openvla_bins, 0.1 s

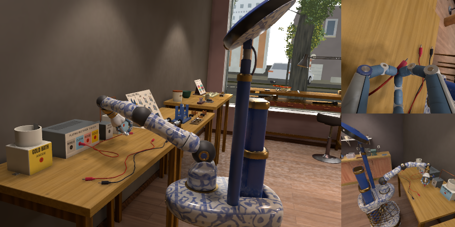R -253 119 1646, 49 73 48, 81 -16 -57, 5, tips 0 -11 132, 9 5 129, -9 6 132. Base. Camera 1374, 4 -98 -20

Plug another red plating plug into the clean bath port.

128 128 128 128 128 127 0 128 129 128 127 127 128 129 128 127 128 128 128
